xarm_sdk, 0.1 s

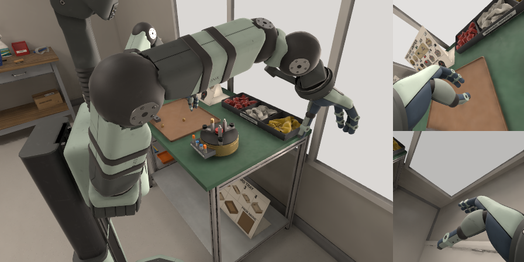R 525 -249 458, 0 0 -100, 100 0 0, 81, tips 13 -10 103, 18 89 104, 3 89 105, -11 90 102. L 397 554 140, 0 0 -100, -65 -76 0, 24, tips 13 -21 104, 20 -58 105, 5 -58 105, -9 -34 55. Base. Camera 181 -625 762, 16 83 -54, 97 -23 -7
right.set_servo_cartesian([524.8, -248.8, 458.1, -179.9, 0.0, 90.0])
right.set_gripper_position(850)
right.move_thumb(12.5, -10.3, 103.3)
right.move_index(17.7, 89.0, 104.3)
right.move_middle(3.3, 89.5, 105.3)
right.move_ring(-10.5, 89.9, 102.2)
left.set_servo_cartesian([396.9, 554.2, 140.0, -179.9, -0.1, -40.6])
left.set_gripper_position(250)
left.move_thumb(13.1, -21.4, 104.0)
left.move_index(20.3, -57.6, 105.3)
left.move_middle(4.9, -57.7, 105.3)
left.move_ring(-8.9, -33.9, 55.2)
base.move(0.0, 0.0, 0.0)

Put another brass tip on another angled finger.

right.set_servo_cartesian([524.8, -248.2, 458.2, -179.9, 0.1, 90.0])
left.set_servo_cartesian([376.9, 604.7, 110.6, -180.1, -0.1, -40.1])
left.set_gripper_position(249)
left.move_thumb(12.9, -21.2, 104.3)
left.move_index(20.3, -57.9, 105.3)
left.move_middle(4.9, -57.9, 105.4)
left.move_ring(-8.9, -33.9, 55.3)
base.move(-0.1, 0.1, 0.0)
